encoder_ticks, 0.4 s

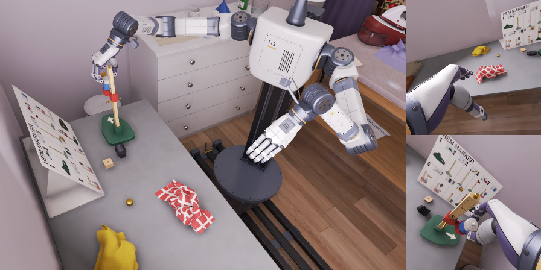R joints 67 63 -42 82 57 -82 30, 621 -505 256, 1 2 -100, 93 -37 0, 27, tips 13 25 124, 23 68 125, 6 67 124, -10 43 56, -22 42 51. L joints 64 36 -35 102 62 -90 43, 593 143 288, -5 -34 -94, -99 16 0, 96, tips 15 12 123, 21 -106 124, 4 -106 125, -13 -107 122, -28 -104 102. Torso joints 695. Base. Camera 1312 289 991, -64 -32 -70, -53 84 10
2805,2769,1566,2980,2696,1118,2392,27,13,25,124,23,68,125,6,67,124,-10,43,56,-22,42,51,2771,2455,1647,3213,2753,1022,2541,96,15,12,123,21,-106,124,4,-106,125,-13,-107,122,-28,-104,102,695,0,0,2048

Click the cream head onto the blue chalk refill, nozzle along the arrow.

2816,2764,1566,2974,2698,1101,2385,13,16,42,119,23,60,123,6,59,122,-10,43,56,-21,41,52,2773,2454,1647,3213,2754,1021,2541,96,15,12,123,21,-106,124,4,-106,125,-13,-107,122,-28,-104,102,694,0,0,2048
